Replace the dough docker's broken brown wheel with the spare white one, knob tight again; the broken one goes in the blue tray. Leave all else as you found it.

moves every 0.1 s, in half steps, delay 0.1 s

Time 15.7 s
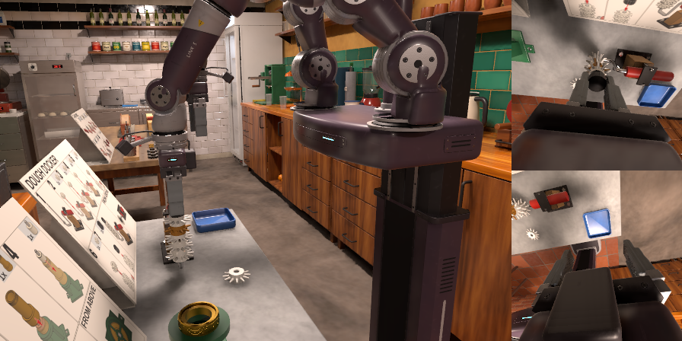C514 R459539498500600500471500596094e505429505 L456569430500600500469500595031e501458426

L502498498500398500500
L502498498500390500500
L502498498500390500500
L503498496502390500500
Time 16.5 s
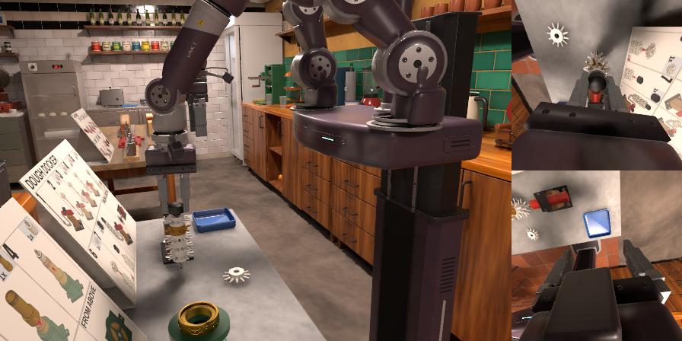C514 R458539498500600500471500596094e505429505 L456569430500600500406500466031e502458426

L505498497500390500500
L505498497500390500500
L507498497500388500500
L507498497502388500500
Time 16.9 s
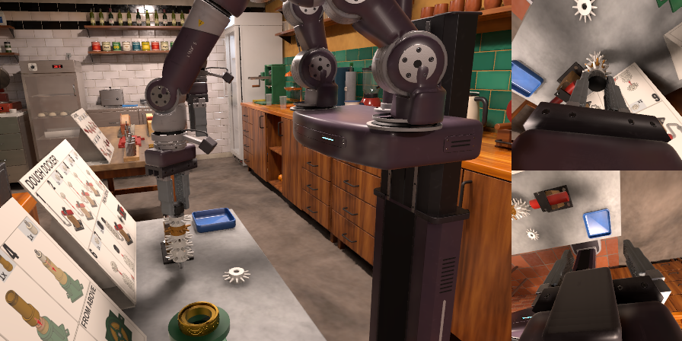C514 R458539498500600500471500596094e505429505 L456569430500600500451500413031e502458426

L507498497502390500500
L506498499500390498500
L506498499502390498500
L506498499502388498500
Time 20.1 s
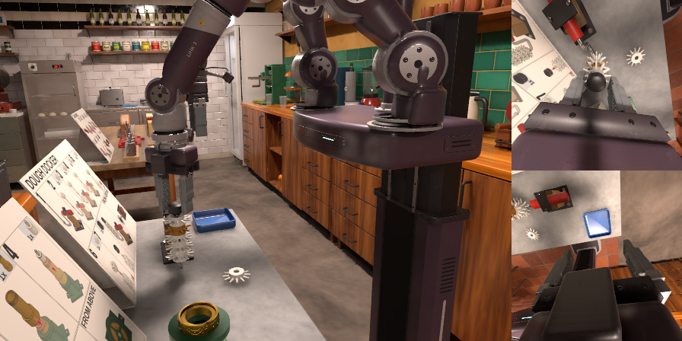C514 R459539498500600500471500596094e505429505 L456568430500600499587500451044e502458426

L502498498500610500500
L502498500500610500500
L502498500500610500500
Re498502500 L502498500500612502500e494496499
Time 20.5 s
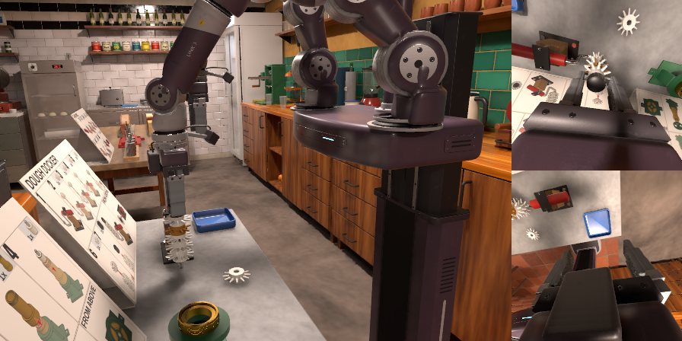C514 R459539498500600500471500596094e505429505 L456569430500600500524500403044e502458426

L502498498500610502500
L502498498500610500500
L502498500500610500500
L502498500500612500500
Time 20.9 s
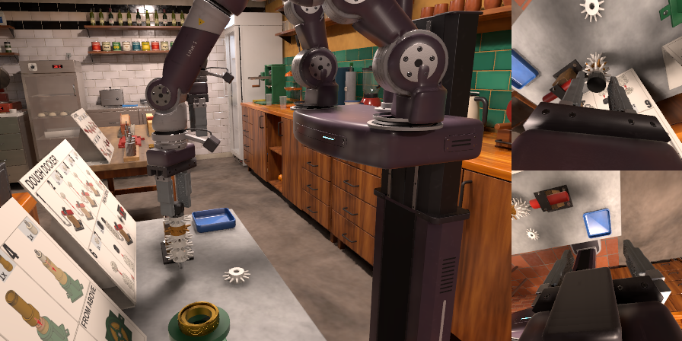C514 R459539498500600500471500596094e505430505 L456568430500600500446500416044e501458425

L502498498500612500500
L502500498500610502500
L504500501500610502500
L504498501498612502500
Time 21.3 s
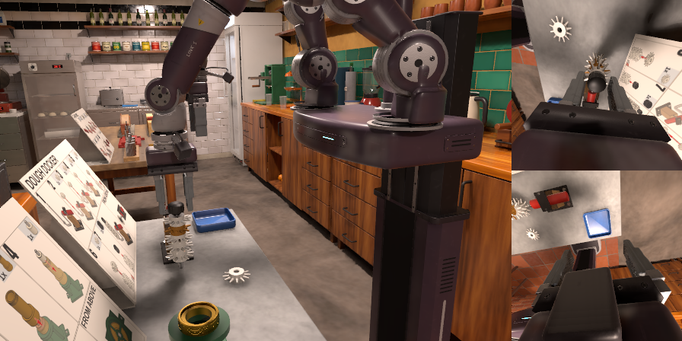C514 R459539498500600500471500596094e505429505 L456569430500600501402500483044e501458425

L502498498498610500500
L502498498500610500500
L502498498500610500500
L502498500500610502500
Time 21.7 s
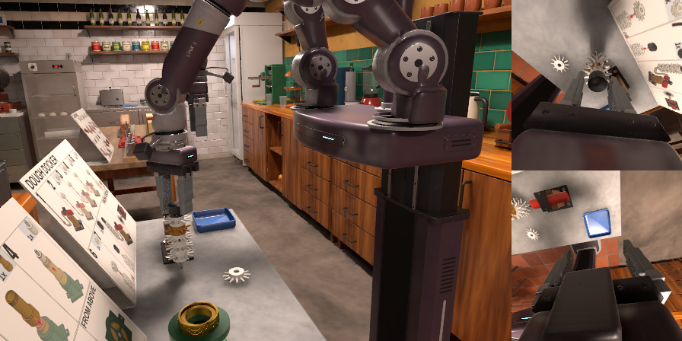C514 R459539498500600500471500596094e505429505 L456569430500600500420500560044e501458425

L502498500500610502500
L502498498500582500500
L502498498500540500500
hold
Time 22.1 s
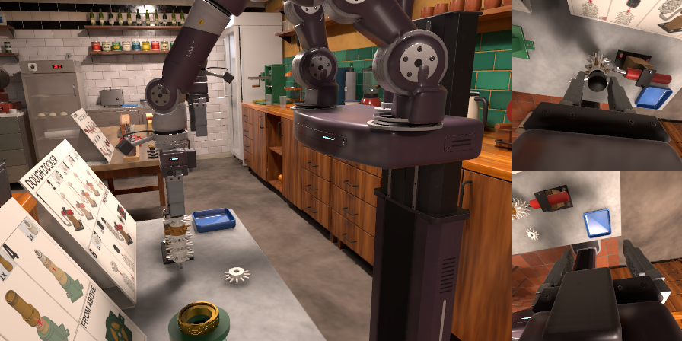C514 R459539498500600500471500596094e505429505 L456568430500600500475500597044e501458426

hold
L502498500500498500474
hold
hold
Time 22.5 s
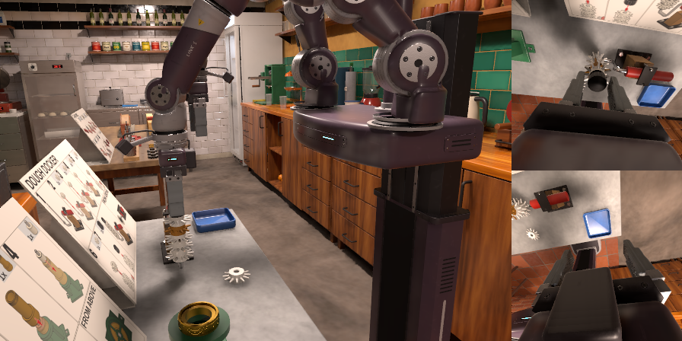C514 R459539498500600500471500596094e505429505 L456568430500600500476500597032e501458426

hold
hold
L502498498500472500500
L502498498500428500500
L502498498500398500500
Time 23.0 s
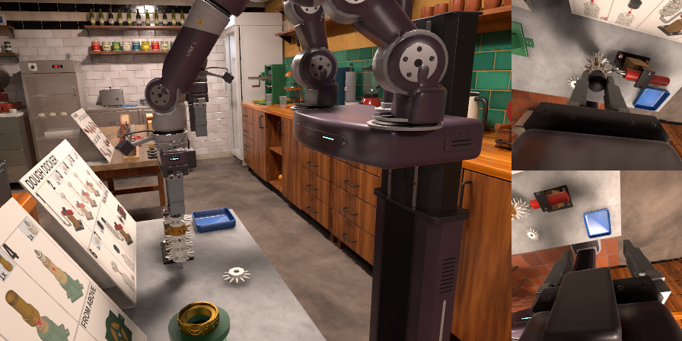C514 R459539498500600500471500596094e505429505 L456568430500600500462500592031e501458426

L502498498502390500500
L502498498502390500500
L503498496500390500500
L505498497500388500500
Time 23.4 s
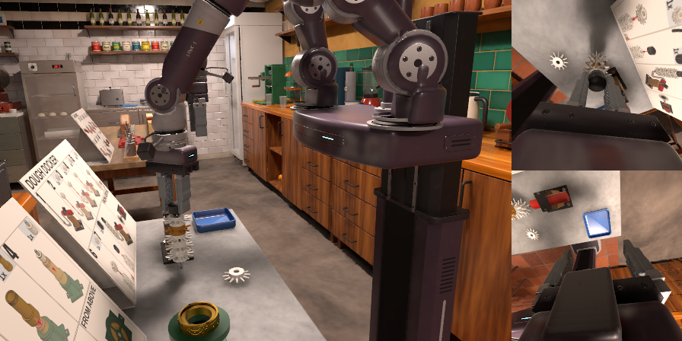C514 R458539498500600500471500596094e505430505 L456568430500600500407500537031e501458426

L505498497500388500500
L505498497500388500500
L505498497500390500500
L505498497502390500500
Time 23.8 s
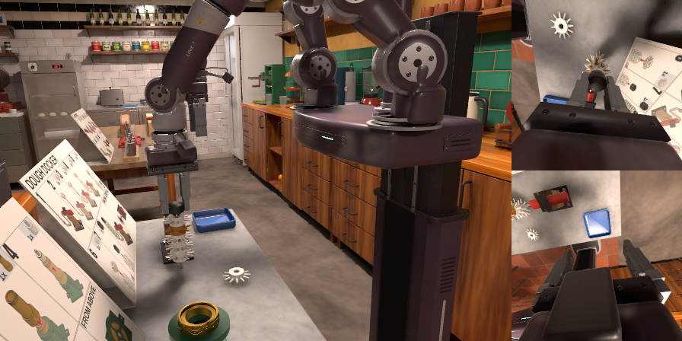C514 R458539498500600500471500596094e505429505 L456568430500600500410500456031e501458426

L505498497502388500500
L505498497500390500500
L507498497500390498500
L507498497500390498500
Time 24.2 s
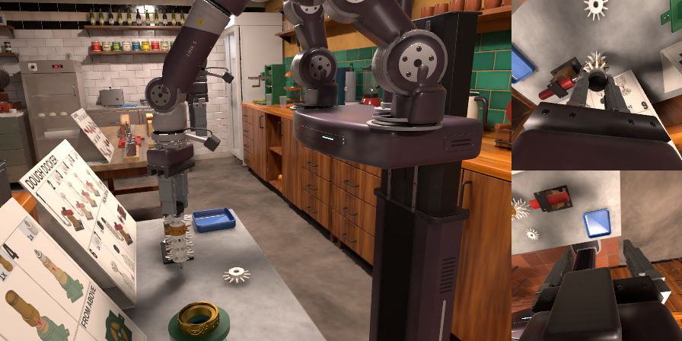C514 R458539498500600500471500596094e505429505 L456568430499600500470500404031e502458426

L506498499500390498500
L506498499502388498500
L506498499502388500500
L506498499502390500500
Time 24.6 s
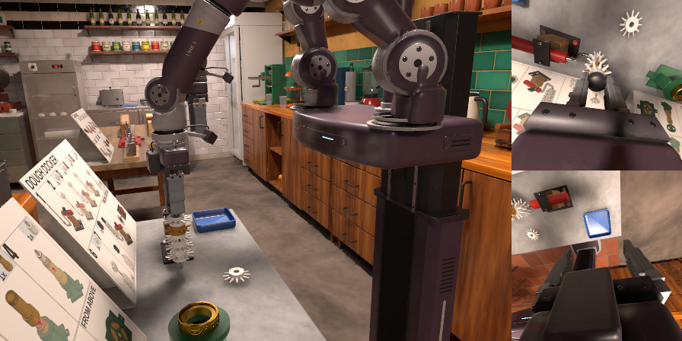C514 R458539498500600500471500596094e505429505 L456568430500600499550500413031e502458426

L506498499502390500500
L506498499502390500500
L506498499502388500500
L506498501502388500500
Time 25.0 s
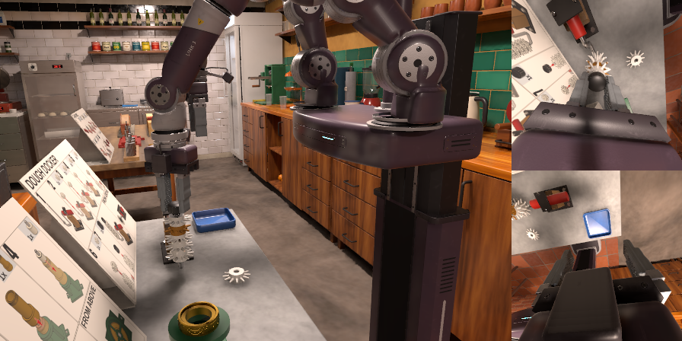C514 R458539498500600500471500596094e505429505 L456568430500600499599500487031e502458426

L504498501502388500500
L504498501502390500500
L504498501502390500500
L504498501500388500500
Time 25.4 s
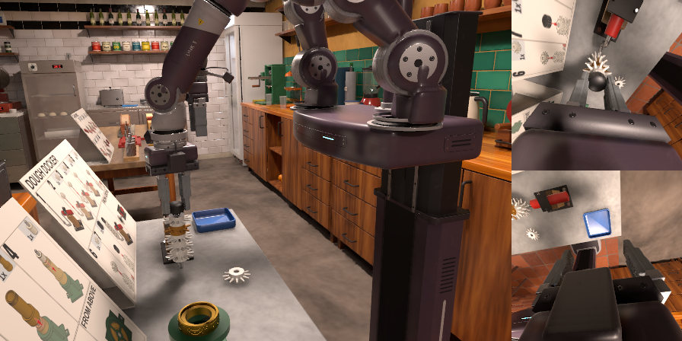C514 R459539498500600500471500596094e505429505 L456568430500600500583500555031e502458426

L504498501500390500500
L504498499500418500500
L504498499500462500500
hold
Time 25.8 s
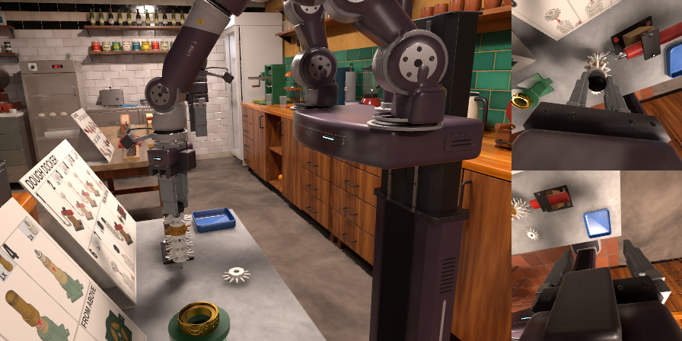C514 R459539498500600500471500596094e505429505 L456568430500600500530500595031e502458426

hold
L502498498500500500513
hold
hold
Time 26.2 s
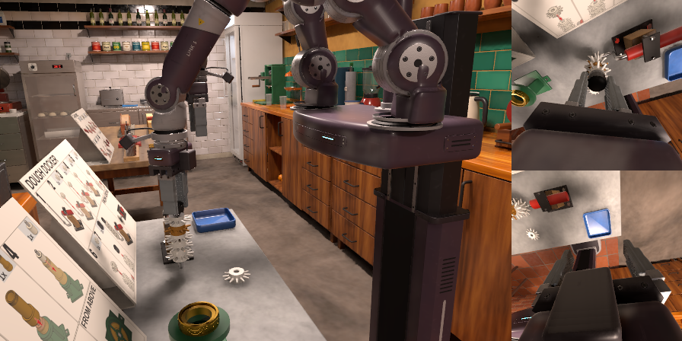C514 R459539498500600500471500596094e505429505 L456568430500600500529500596044e502458426

L502498500
L502498500500512500500
L502498500500550500500
L502498498500588500500
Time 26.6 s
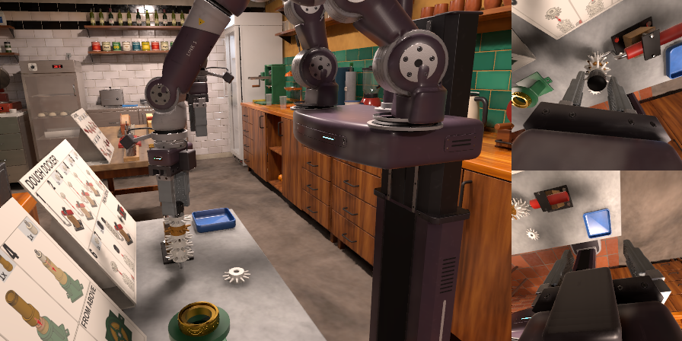C514 R459539498500600500471500596094e505429505 L456568430500600500537500593044e502458426

L502498498500608500500
L502498498500610500500
L502498500500612500500
L502498500502610500500
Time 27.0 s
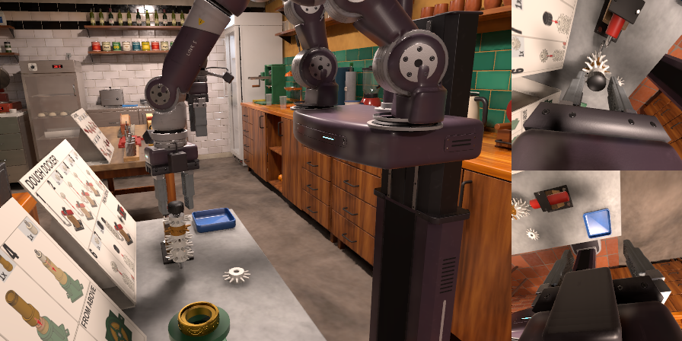C514 R459539498500600500471500596094e505429505 L456568430500600499592500540044e502458426

L502498500502610500500
L502500498500610500500
L502500498500612502500
L502498500500610500500
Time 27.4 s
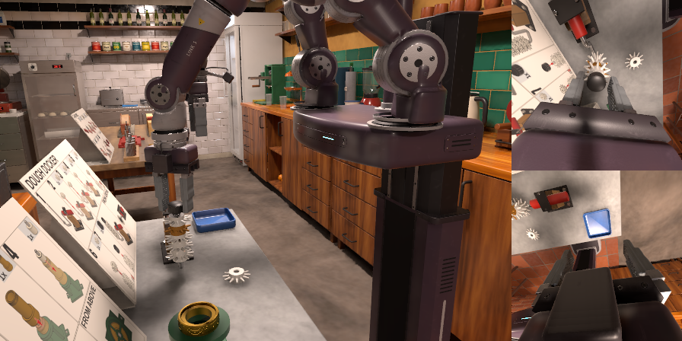C514 R459539498500600500471500596094e505429505 L456568430500600500592500461044e502458426

L504498501500610500500
L504498499500610500500
L502498498500610500500
L502498500500612500500
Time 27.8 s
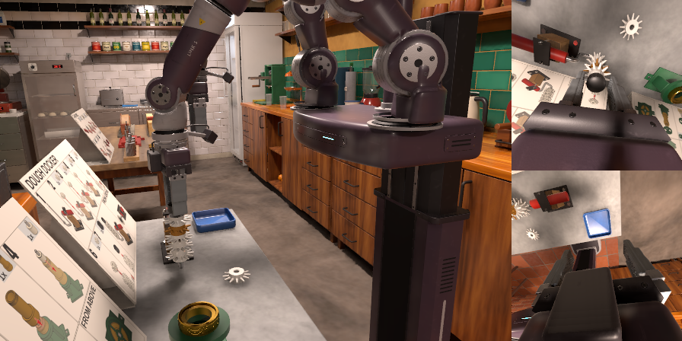C514 R459539498500600500471500596094e505429505 L456568430500600500534500406044e502458425

L502498500500610502500
L502498498500610502500
L502498498500610500500
L502498500500610500500
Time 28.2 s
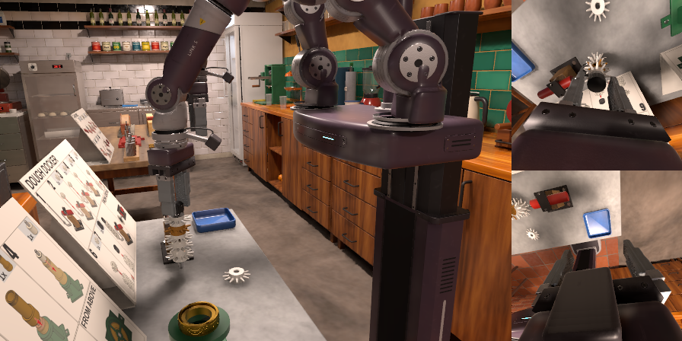C514 R459539498500600500471500596094e505429505 L456568430500600500454500411044e502458425

L502498500500610502500
L502498498500610502500
L502498498498612502500
L502498498498612500500
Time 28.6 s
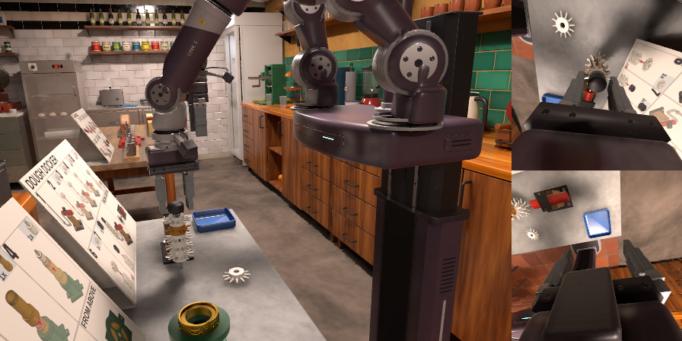C514 R459539498500600500471500596094e505429505 L456568430500600501404500472044e502458425

L502498500500610500500
L502500500500610500500
L502500500500610502500
L502498498500610502500
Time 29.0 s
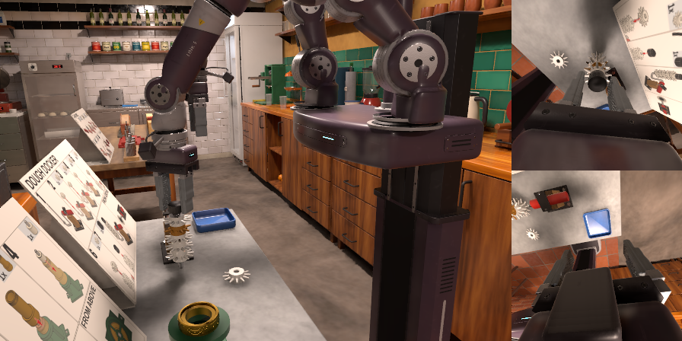C514 R459539498500600500471500596094e505429505 L456568430501600500414501552044e502458425

L502498498500610500500
Re498502500 L502498498500600500500e494496499
L502498500500562500500
hold
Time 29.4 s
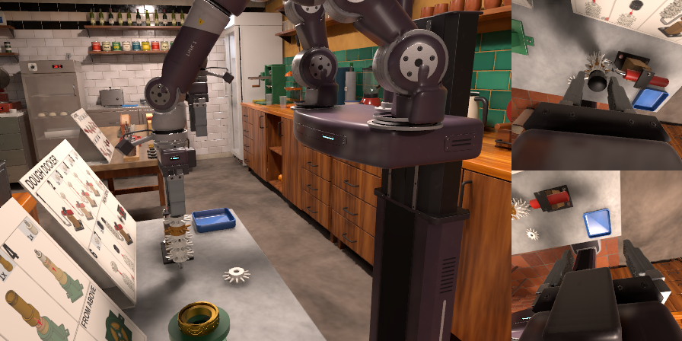C514 R458539498500600500471500596094e505430505 L456568430501600500472500596044e501458425

hold
hold
L502498498502500502474
hold
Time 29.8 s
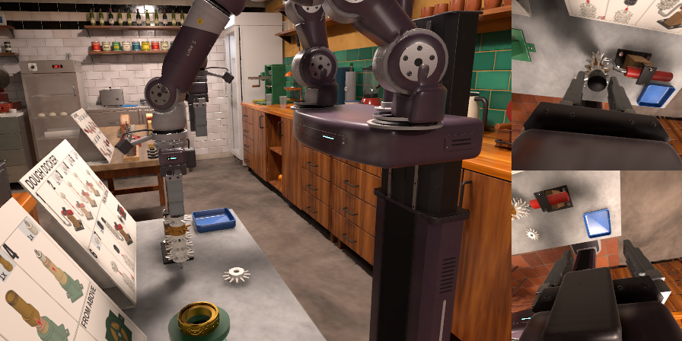C514 R459539498500600500471500596094e505430505 L456568430501600500476500597038e501458426

L502498498500500500500
hold
L502498498500490500500
L502498498500450500500
L502498498500410500500
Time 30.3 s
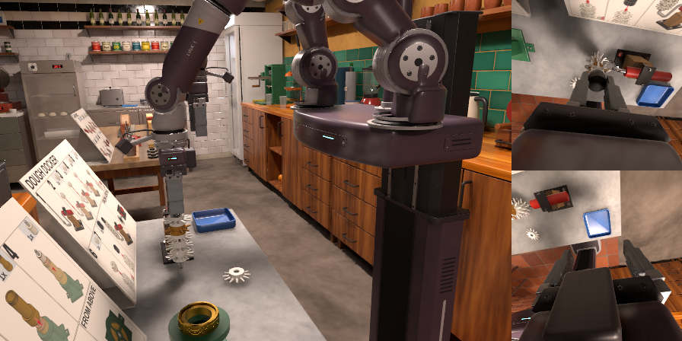C514 R459539498500600500471500596094e505430505 L456568430500600500473500596031e501457426

L502498498500392500500
L502498498500390500500
L504498499500390500500
L505498497500390500500
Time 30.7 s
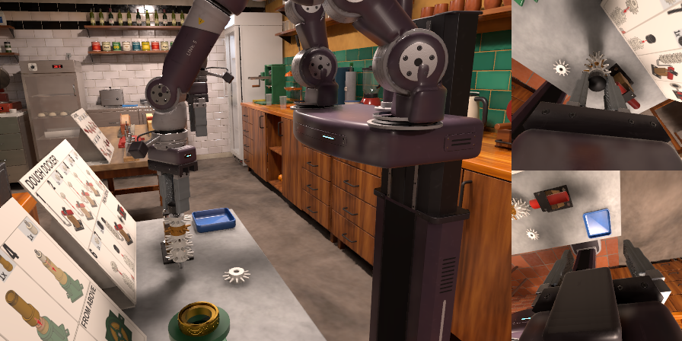C514 R459539498500600500471500596094e505430505 L456568430500600500416500554031e501457426

L505498497502390498500
L505498497502388500500
L505498497500390500500
L505498497500390498500
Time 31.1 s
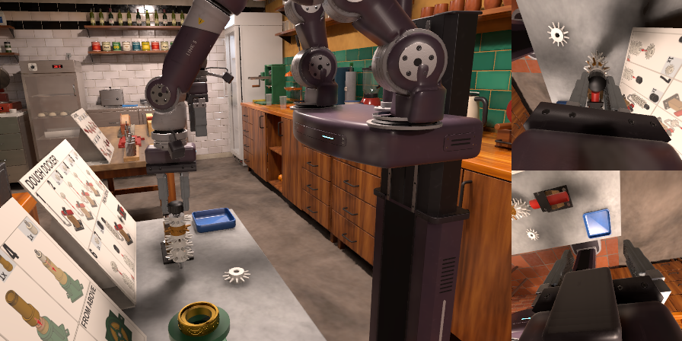C514 R458539498500600500471500596094e505430505 L456568430500600500403500475031e502457425

L505498497500390498500
L505498497500388500500
L507498497500390500500
L507498497502390498500
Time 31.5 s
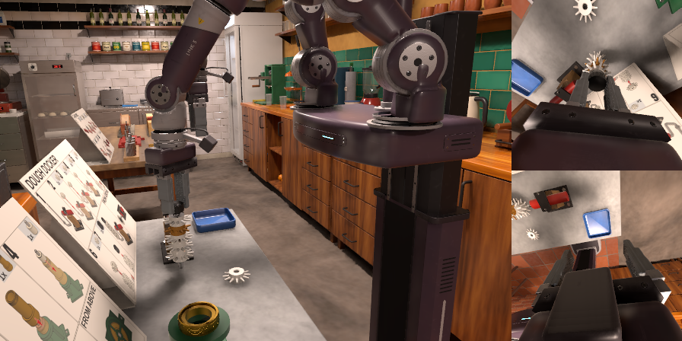C514 R458539498500600500471500596094e505430505 L456568430499600500452499412031e502457426

L506498499502388498500
L506498499502390500500
L506498499502390500500
L506498499502390498500
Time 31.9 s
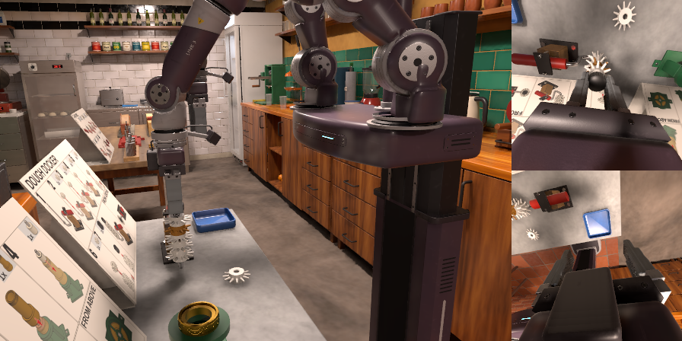C514 R458539498500600500471500596094e505429505 L456568430499600499531500405031e502457426

L506498499502390498500
L506498499502388500500
L506498499502388500500
L506498499502390500500
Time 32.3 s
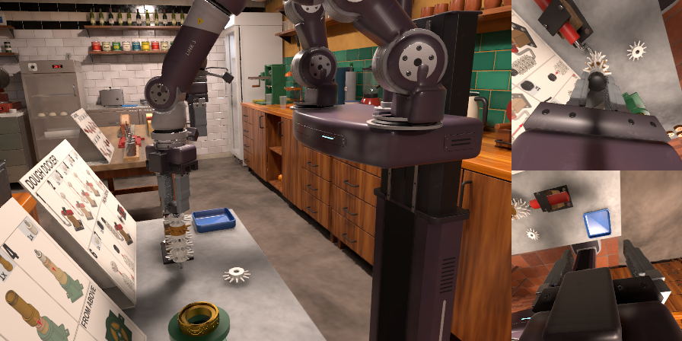C514 R458539498500600500471500596094e506429505 L456568430500600499591500458031e502457426

L504498501502390500500
L504498501502390500500
L504498501500390500500
L504498501500388500500
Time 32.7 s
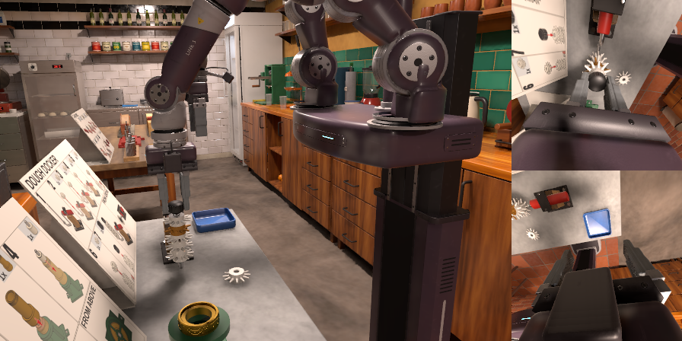C514 R459539498500600500471500596094e506429505 L456568430500600500593500537031e502458426

L504498501500388500500
L504498499500400500500
L504498499500440500500
L504498499500478500500
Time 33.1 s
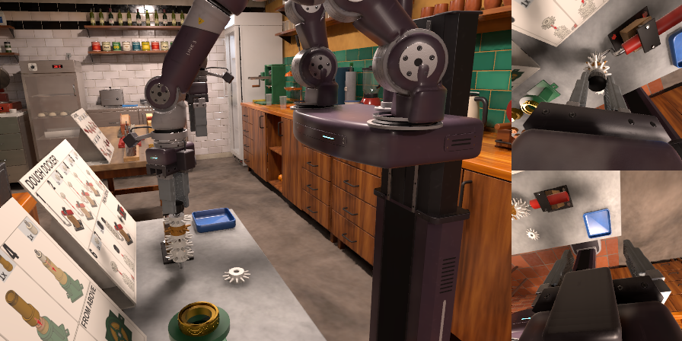C514 R459539498500600500471500596094e505430505 L456568430500600500539500592031e502457426

hold
hold
L504498499500500500513
hold
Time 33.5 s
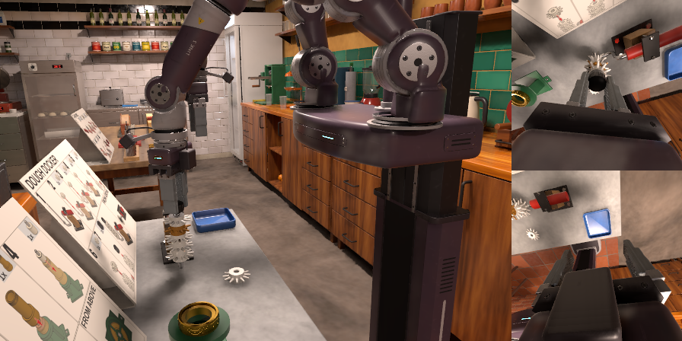C514 R458539498500600500471500596094e505430505 L456568430500600500530500595031e502457426

hold
hold
L500498500500512500500
L500498500500550500500
